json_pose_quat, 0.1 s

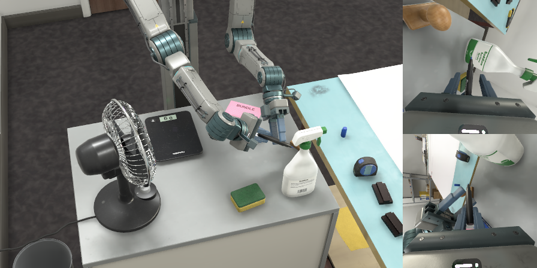R 709 117 967, -20 76 -61, 38 -51 -77, 14. L 721 161 952, 82 -10 -57, 58 15 80, 45. Camera 1860 -354 2239, -68 16 -71, 24 97 -2
{"right": {"position": [0.709, 0.117, 0.967], "rotation": [0.440, -0.870, -0.221, 0.003], "gripper": 0.014}, "left": {"position": [0.721, 0.161, 0.952], "rotation": [0.381, 0.594, 0.657, 0.265], "gripper": 0.045}}

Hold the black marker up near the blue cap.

{"right": {"rotation": [0.441, -0.870, -0.221, 0.003], "gripper": 0.000}, "left": {"position": [0.703, 0.166, 0.964], "rotation": [0.378, 0.598, 0.655, 0.266]}}
